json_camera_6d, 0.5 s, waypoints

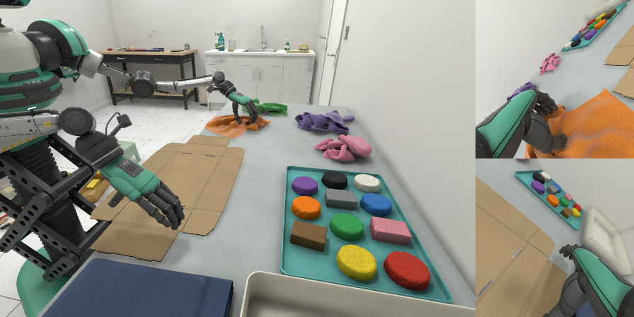R -198 119 527, -10 88 46, 98 18 -13, 96, tips 15 -31 112, 21 124 112, 4 124 113, -13 125 109, -29 119 90. L 34 -169 1104, 20 92 35, -83 -3 56, 50, tips 15 -14 125, 21 -80 125, 4 -80 125, -12 -80 122, -28 -82 109. Base. Camera 1228, 0 -88 -47
{"right": {"position": [-0.198, 0.119, 0.527], "rotation": [0.199, -0.439, 0.876, 0.975, 0.176, -0.134], "gripper": 0.096, "thumb": [0.015, -0.031, 0.112], "index": [0.021, 0.124, 0.112], "middle": [0.004, 0.124, 0.113], "ring": [-0.013, 0.125, 0.109], "little": [-0.029, 0.119, 0.090]}, "left": {"position": [0.034, -0.169, 1.104], "rotation": [-0.526, 0.398, -0.752, -0.827, -0.031, 0.561], "gripper": 0.050, "thumb": [0.015, -0.014, 0.125], "index": [0.021, -0.080, 0.125], "middle": [0.004, -0.080, 0.125], "ring": [-0.012, -0.080, 0.122], "little": [-0.028, -0.082, 0.109]}, "base": [0.000, 0.000, 0.000]}

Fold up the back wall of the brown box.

{"right": {"position": [-0.197, 0.118, 0.527], "rotation": [0.203, -0.439, 0.875, 0.974, 0.178, -0.137], "gripper": 0.096, "thumb": [0.015, -0.031, 0.112], "index": [0.021, 0.124, 0.112], "middle": [0.004, 0.124, 0.114], "ring": [-0.013, 0.125, 0.110], "little": [-0.030, 0.120, 0.089]}, "left": {"position": [0.017, -0.200, 1.058], "rotation": [-0.479, 0.408, -0.777, -0.864, -0.063, 0.499], "gripper": 0.096, "thumb": [0.015, 0.012, 0.123], "index": [0.021, -0.102, 0.125], "middle": [0.004, -0.106, 0.125], "ring": [-0.013, -0.106, 0.121], "little": [-0.028, -0.103, 0.103]}, "base": [0.000, 0.000, 0.000]}
